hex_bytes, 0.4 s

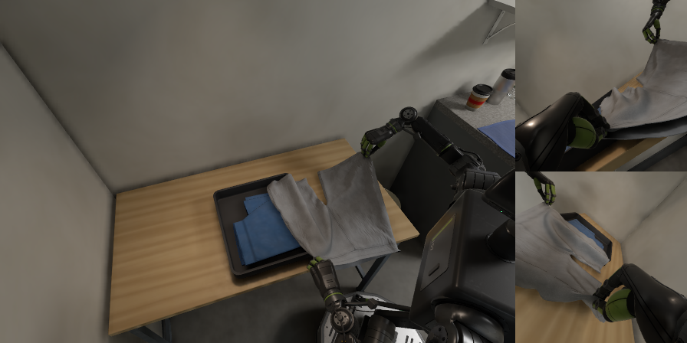R 457 882 866, -25 97 -7, -93 -26 -27, 0, tips 16 40 124, 22 52 126, 8 54 127, -13 47 122, -28 49 109. L 182 944 387, -12 78 61, 17 62 -76, 0, tips 12 -43 123, 21 -49 125, 4 -52 127, -12 -47 122, -27 -49 109. Base. Camera 1029, -3 75 66, 100 4 0

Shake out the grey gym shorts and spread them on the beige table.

7C46C28C372680A804FFF800800800800800800800800800800800800800800800800800800800800800FFF800800800800800800800800800800800800800800800800800800
